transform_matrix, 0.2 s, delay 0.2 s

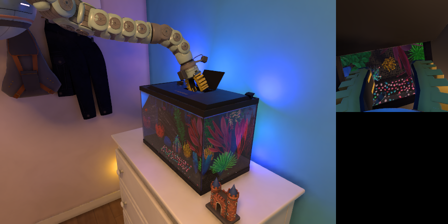R 666 329 300, 41 4 -91, 67 -69 28, 49. Camera 735 -506 482, -23 92 -32, 97 23 -2
matrix: 0.616 0.672 0.410 0.666 0.726 -0.687 0.036 0.329 0.307 0.275 -0.911 0.300; gripper: 0.049

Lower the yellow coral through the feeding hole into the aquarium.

matrix: 0.622 0.679 0.390 0.639 0.722 -0.690 0.051 0.324 0.304 0.250 -0.919 0.349; gripper: 0.060
